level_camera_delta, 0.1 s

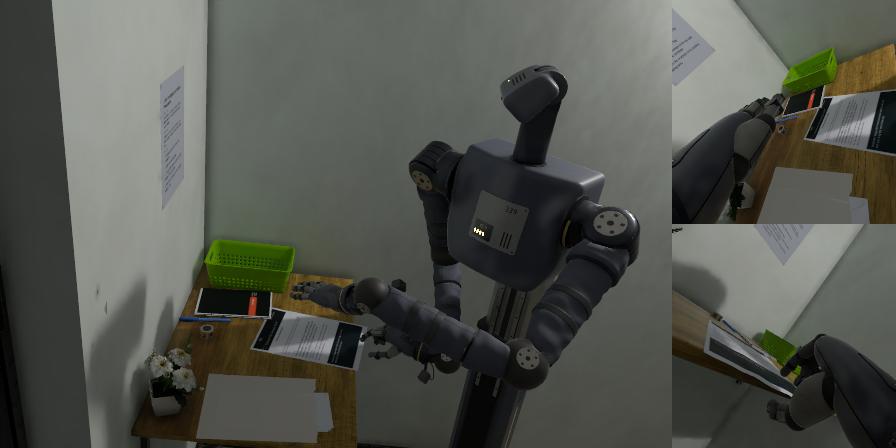R 202 1023 1371, -71 62 34, -56 -78 27, 20, tips 15 22 124, 15 71 125, 6 43 75, -10 40 66, -22 40 59. L 64 800 1154, -15 97 21, 57 26 -78, 30, tips 55 -104 74, 27 -143 97, 5 -153 102, -17 -145 97, -40 -121 88. Camera 1853, 5 43 90, 99 -11 0

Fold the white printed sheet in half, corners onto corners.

R495501501500500500496t500505500i500496500m500500500r500500500l500500500 L500500500500500500501t500500500i500500500m500500500r500500500l499498497
